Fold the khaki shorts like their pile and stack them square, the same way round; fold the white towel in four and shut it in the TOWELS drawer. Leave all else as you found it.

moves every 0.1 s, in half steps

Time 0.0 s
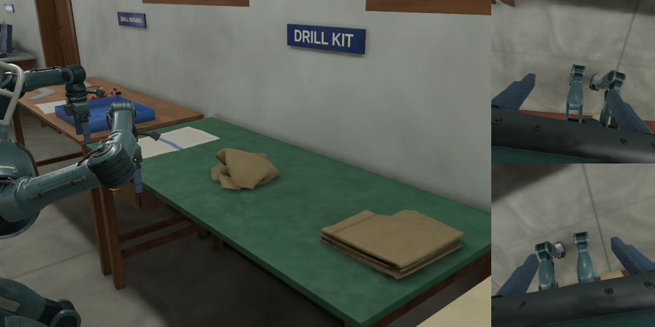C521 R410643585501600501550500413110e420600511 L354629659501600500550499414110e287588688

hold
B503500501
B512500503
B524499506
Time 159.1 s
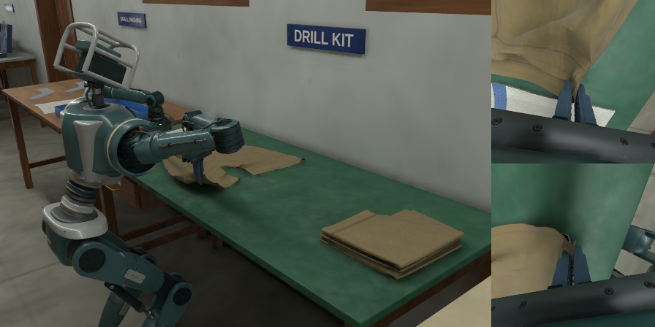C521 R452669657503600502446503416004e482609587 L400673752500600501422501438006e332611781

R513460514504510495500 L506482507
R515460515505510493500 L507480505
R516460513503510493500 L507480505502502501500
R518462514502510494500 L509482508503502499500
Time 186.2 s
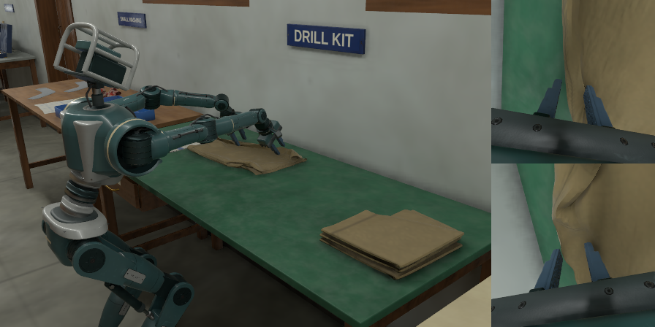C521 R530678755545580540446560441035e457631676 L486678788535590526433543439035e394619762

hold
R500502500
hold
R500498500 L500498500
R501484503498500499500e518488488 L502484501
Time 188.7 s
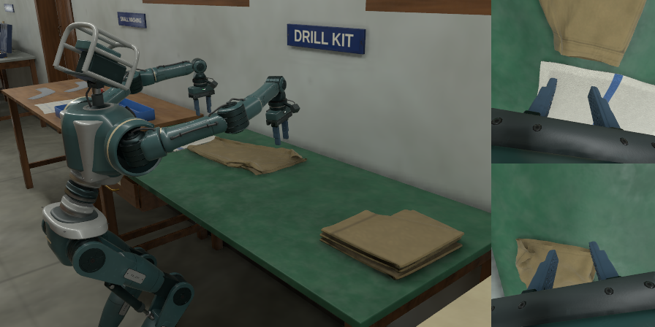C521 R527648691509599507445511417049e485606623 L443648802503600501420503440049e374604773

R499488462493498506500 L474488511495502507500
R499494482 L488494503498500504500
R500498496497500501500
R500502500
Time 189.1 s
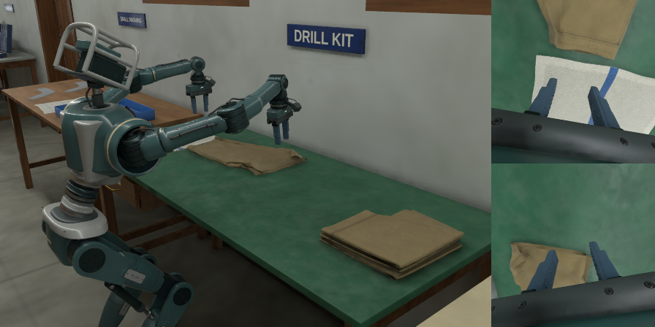C521 R527646687508600505445508417049e485605621 L440647803500600500420500440049e373603773

hold
hold
hold
R500500500500506500500 L504502491500494500500
R501500498502516501500 L507502479501488498503
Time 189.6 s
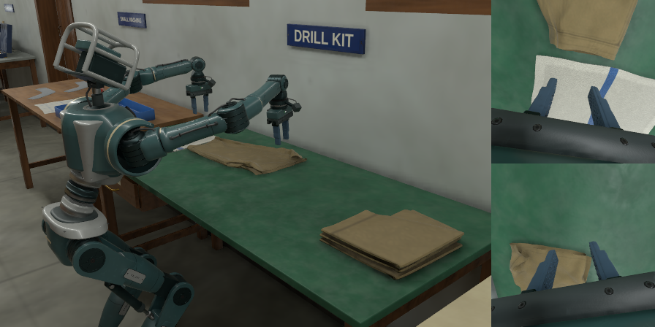C521 R527647687507600505444508418049e485605621 L441647802500600500421500438049e374603773

R501500498502524501500 L510504467501482498500e491490501
R500500496502530501503 L513504460499476497500
R500500496504534502500 L515506454499472497500
R500500496504534502500 L515506454502472496500
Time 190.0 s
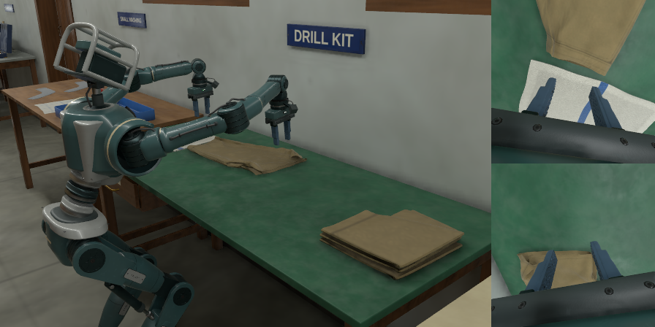C521 R527647686508600505427509432052e485605620 L444648794502600500433502426052e372602773

R500500496504532502500 L515506454502472496500
R500500496501532503500 L514506456499472497503
R500500496501534503500 L515506454499472497500
R500500496502534501503 L515506454501474498500e505488493
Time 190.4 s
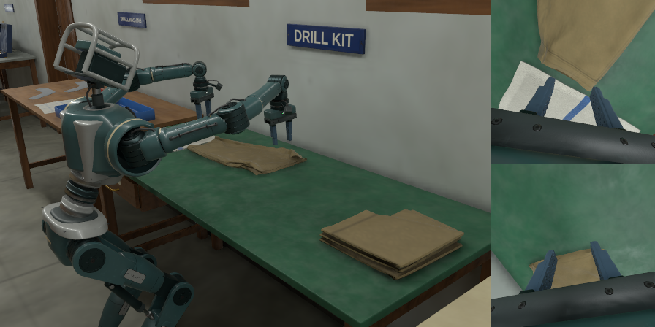C521 R527647686507600505413508452052e485605619 L447649784504600502450504414055e372601773

R500500496504534502500 L513506453501474498500
R500500496504532502500 L513506453501472498500
R500502496502532501500 L515506454500472496500
R500500496502534501500 L514504456500472496503
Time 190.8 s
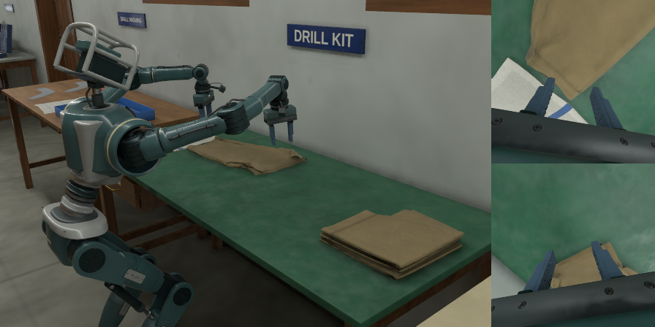C521 R527647684507600505403508476055e485605618 L450651774506600504469505405055e373599771

R500500496503534503500 L514506456501472498500
R500500496503532503503 L515508454501474498500
R500502496502532501500 L518512458499474497500
R499500497502534501500 L519518460499472497500e519494486
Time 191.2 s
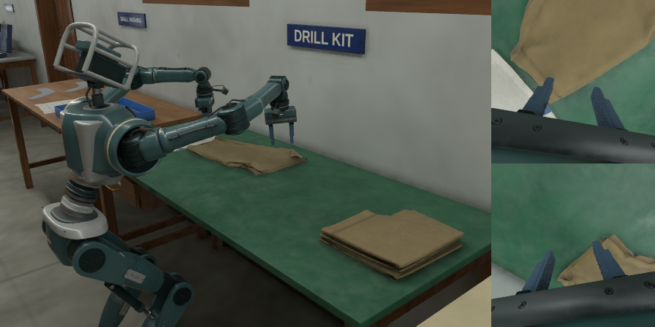C521 R527647684507600505400507498058e486605617 L453652765507600505486506401058e377598769

R500500496502534501500 L521522461499472497500
R501500494504532502500 L521520461498474495500
R500498496504532502500 L521522461497474497500
R499498497501534503500 L521522461499472497500
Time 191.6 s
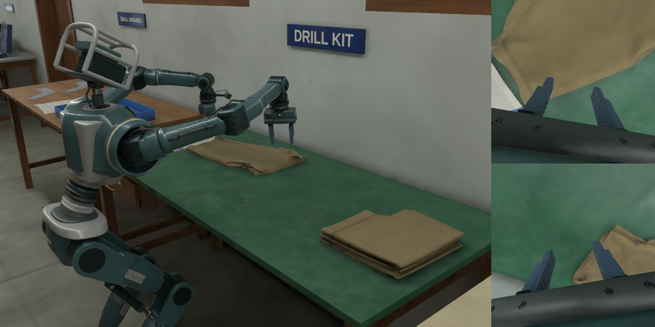C521 R527647682507600506404505527058e486605615 L459657756508599505510505401058e381598766

R499500497501534503500 L521522461499472497500
R499500497502532501500 L521522461497474497500
R500500496502532501500e498492495 L520522463497474497500e525498482
R500500496504534502500 L520520463500472496500
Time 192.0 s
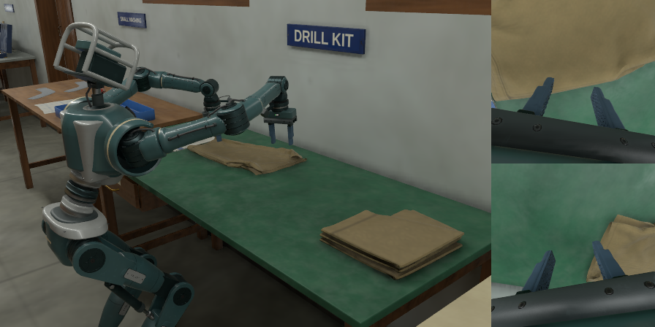C521 R527647682507600505413504550058e485604615 L463662748509599506530503405058e387599763

R500500496504534502500 L521520461500472496500
R500502496501532503500 L521522461499472497500
R500500496501532503500 L522522464499474497500
R500500496502532501500 L520520463497474497500
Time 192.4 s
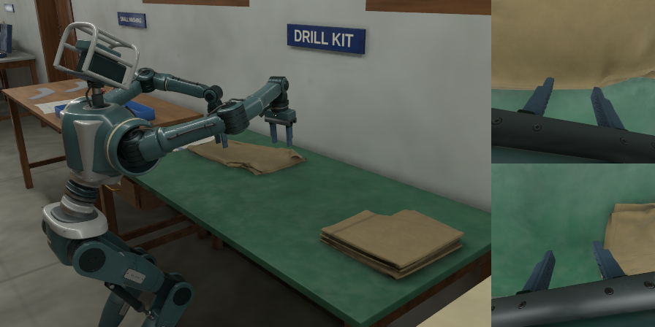C521 R526647681507600505429501570058e485604614 L468666739510599508550502413058e393600758

R500500496502526501500 L516516468499478497500
R499500497502518501500 L511512479499486497500
R498500499500510500500 L507506490499492497500
hold
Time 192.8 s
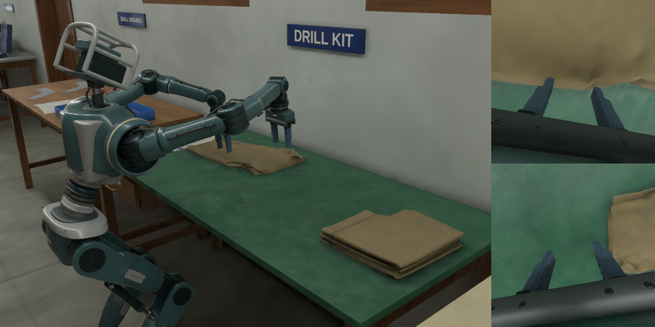C521 R526647680507600506440500580058e485604613 L471669734511599508560500420058e396601755

R500500500
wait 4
R500498500
hold
hold
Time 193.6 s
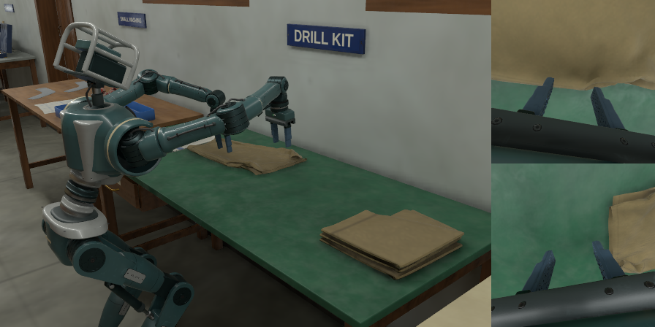C521 R526647680507600505440500580058e485603613 L471669734511599508560499420058e396601755

hold
L500508500499500502500
L500518500499498502500
L500528500498496504500
L501536498498496504500e509514495
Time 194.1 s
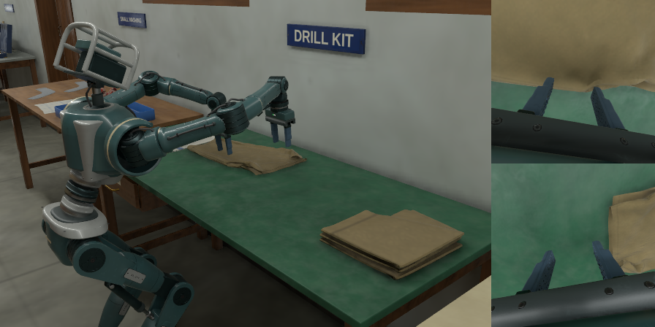C521 R526647680507600505440500580058e485603613 L471672734510599507561500421058e397603755

L501540498497496503500e509514495
L500536500497496503500e507518499
L500528500
L500522500499498502500
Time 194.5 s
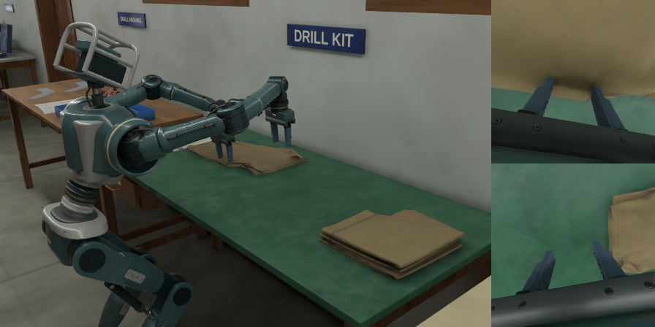C521 R526647680507600505440500580058e485604613 L471680734507600506563500422058e399606754

L500512500499498502497
L500504500
hold
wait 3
L500502500
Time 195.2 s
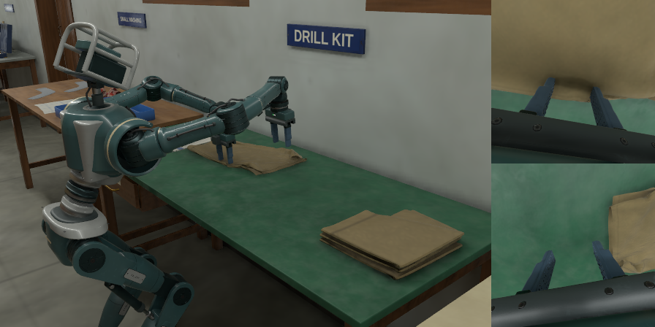C521 R526647680507600505440500580058e485604613 L471682734507600505564500423055e400607754

L500504500500500500503
L500506500
L500508500
hold
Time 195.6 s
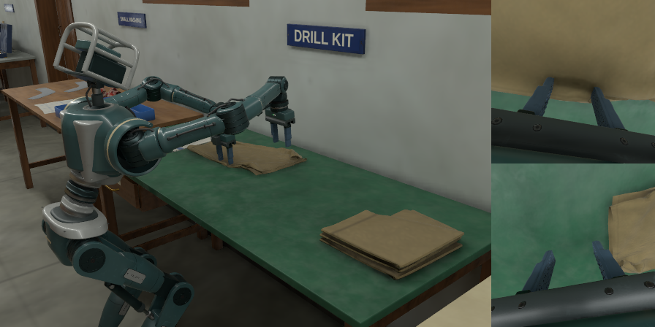C521 R526646680507600505440500580058e485604613 L471682734507600505564500423058e400608754

L500506500
hold
L498508499
L498508499500500500492
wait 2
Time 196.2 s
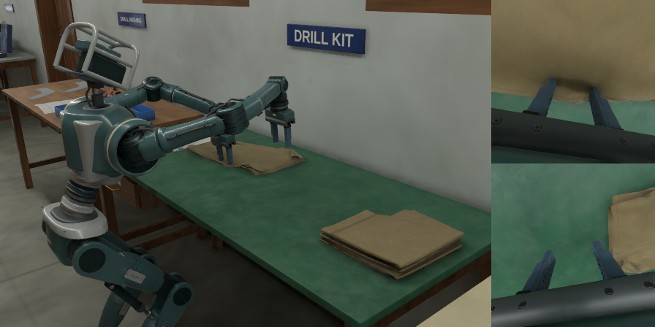C521 R526647680507600505440500580058e485604613 L471683735507600505564499423050e400608755

hold
L500506500501500503495
hold
L500508500500502500500
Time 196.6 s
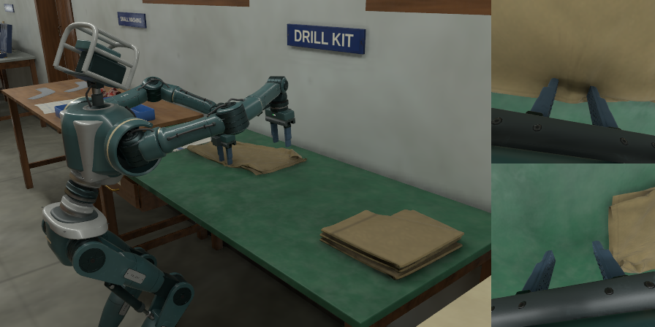C521 R526646680507600505440500580058e485604613 L471683734506600505564500423045e400608754

hold
L500506500500500500493
L500508500
hold
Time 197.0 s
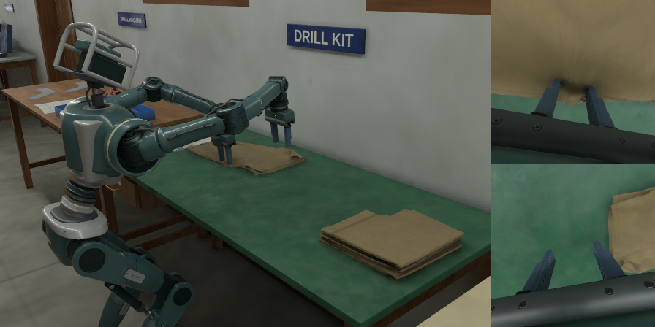C521 R526646680507600505440500580058e485604613 L471683734507600505564500423039e400608754

hold
L500508500500500500494
hold
hold
hold
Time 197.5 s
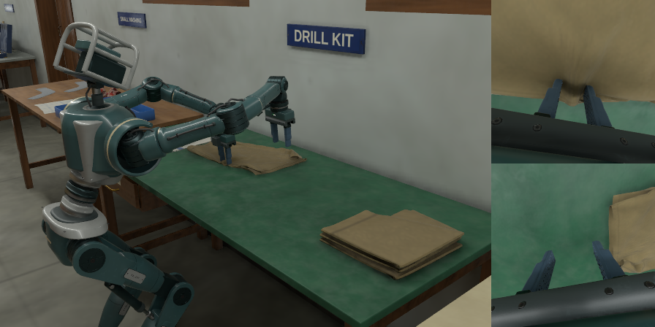C521 R526646680507600505440500580058e485604613 L471683735507600506564500423034e400608754

L500508500500500500493
hold
hold
hold
L501508498499500502493
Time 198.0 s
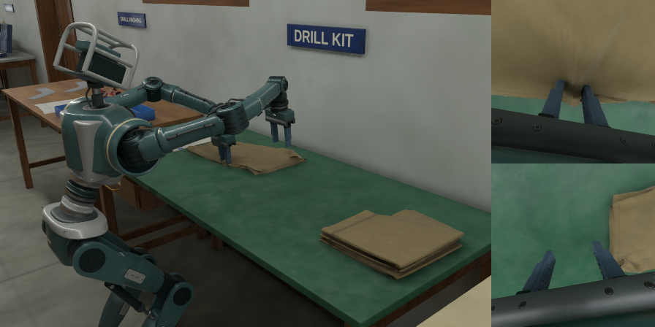C521 R526646680507600505440500580058e485604613 L471683735507600506564500423028e400608754

hold
hold
hold
L498508499498500499494
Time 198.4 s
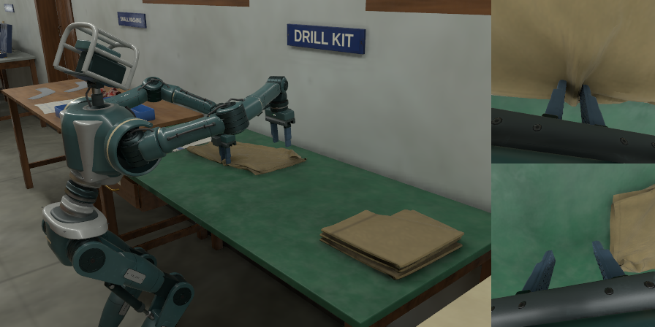C521 R526646680507600505440500580058e485604613 L471683735506600506564500423019e400609754

hold
hold
hold
L501508498500500500492
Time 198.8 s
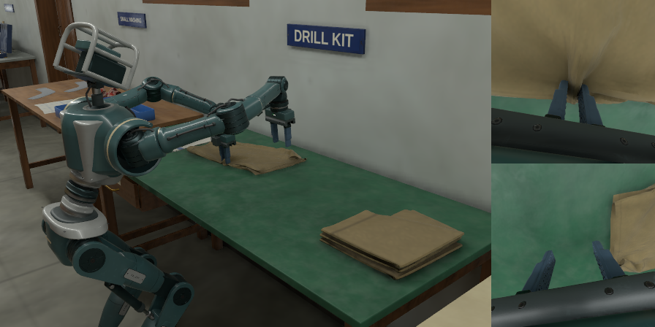C521 R526646680507600505440500580058e485604613 L471683735507600505564500423014e400608754

hold
L499508497500502500494
hold
hold
L498508499499500502500
